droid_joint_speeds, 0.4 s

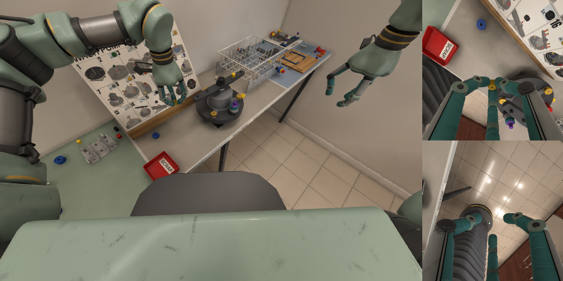R joints 124 67 -112 99 -118 121 -51, 440 -432 251, -1 -2 -100, -77 -63 2, 45, tips 0 -30 146, 26 16 147, -26 15 146. L joints 100 28 -93 96 -117 111 55, 507 116 193, 0 0 -100, 92 39 0, 11, tips 0 13 146, 12 -7 146, -12 -7 146. Torso joints 397. Base. Camera 95 -3 558, 53 -2 -85, -4 -100 0

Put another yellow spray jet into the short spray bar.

[0.01, 0.00, 0.00, 0.01, 0.00, 0.01, 0.01, 0.68, 0.000, 0.000, 0.000, 0.000, 0.000, 0.000, 0.000, 0.000, 0.000, 0.17, -0.71, -0.05, -1.00, 0.12, 0.13, -0.36, 1.00, 0.000, 0.000, 0.000, 0.000, 0.000, 0.000, 0.000, 0.000, 0.000, 0.000, 0.000, 0.000, 0.000]
